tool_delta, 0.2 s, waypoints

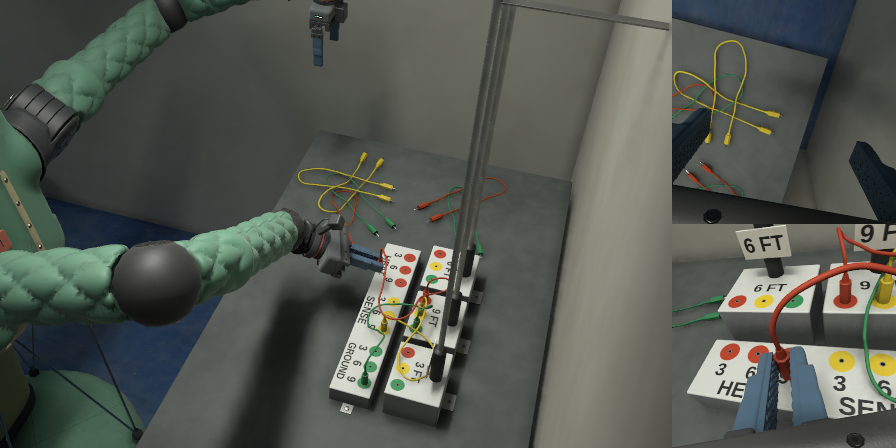R 98 1151 1135, 90 44 3, 3 0 -100, 11. L -8 947 1631, 0 100 0, 30 0 96, 110. Base. Camera 1249, 1 68 74, 100 -1 0

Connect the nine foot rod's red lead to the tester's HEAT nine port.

R504500523500500500489 L500500499500500500500 B500500500
